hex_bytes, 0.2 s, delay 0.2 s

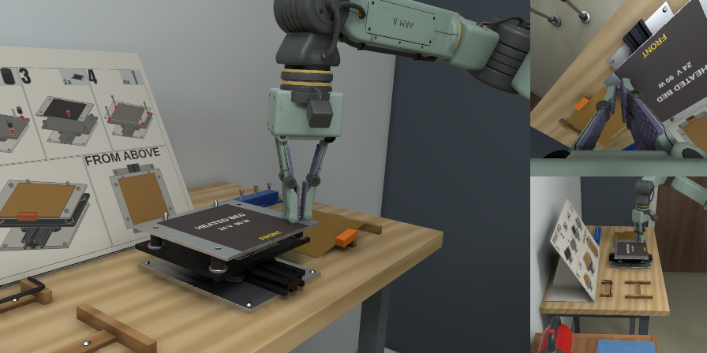R 51 177 648, 0 100 0, -99 0 -15, 7. Base. Camera 259, 1 21 98, 100 -5 0

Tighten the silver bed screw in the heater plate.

8057E1801800803DB5FF3800800800
